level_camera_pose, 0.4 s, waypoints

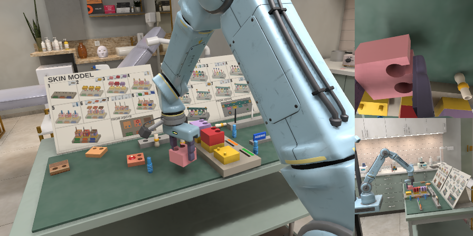R -27 336 648, 0 100 1, -72 0 69, 53. Camera 409, -2 34 94, 100 7 0
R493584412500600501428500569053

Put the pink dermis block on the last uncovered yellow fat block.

R502582410501600501489500599045
